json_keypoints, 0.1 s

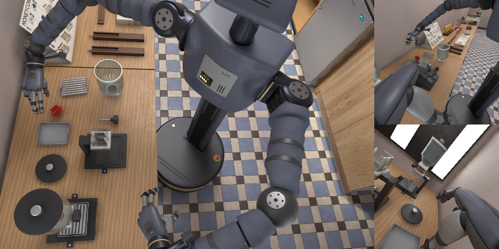R 473 -528 999, 36 31 -88, 67 57 47, 96, tips 15 -12 123, 24 105 124, 6 106 125, -10 40 66, -21 39 59. L 506 111 1182, -65 0 -76, 10 99 -8, 76, tips 15 -1 124, 23 -92 125, 7 -92 126, -10 -40 65, -21 -39 59. Base. Camera 618 126 2020, -40 -13 -91, -59 79 15
{"right": {"points": [429.7, -565.0, 1104.3, 433.8, -561.4, 971.1, 511.7, -495.1, 1025.9], "thumb": [15.1, -12.3, 123.0], "index": [24.0, 105.4, 124.4], "middle": [6.1, 106.3, 125.3], "ring": [-9.8, 40.0, 66.1], "little": [-21.0, 38.9, 59.5]}, "left": {"points": [583.1, 110.4, 1273.6, 510.2, 158.4, 1178.1, 501.0, 62.9, 1185.7], "thumb": [15.3, -1.2, 124.4], "index": [23.4, -92.4, 125.4], "middle": [6.6, -92.5, 125.6], "ring": [-9.9, -39.8, 65.4], "little": [-21.3, -38.8, 59.5]}, "base": [0.0, 0.0, 0.000]}

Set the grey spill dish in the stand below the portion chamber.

{"right": {"points": [430.9, -563.4, 1099.3, 433.6, -560.9, 966.1, 512.0, -494.0, 1019.4], "thumb": [15.0, -9.2, 123.5], "index": [24.1, 100.4, 124.8], "middle": [6.2, 102.8, 125.3], "ring": [-9.9, 40.1, 65.7], "little": [-20.7, 38.9, 59.4]}, "left": {"points": [583.2, 110.7, 1273.5, 510.3, 158.6, 1178.1, 501.1, 63.1, 1185.6], "thumb": [15.4, -1.5, 124.4], "index": [23.4, -92.6, 125.3], "middle": [6.5, -92.7, 125.6], "ring": [-10.0, -39.9, 65.2], "little": [-21.0, -38.8, 59.5]}}
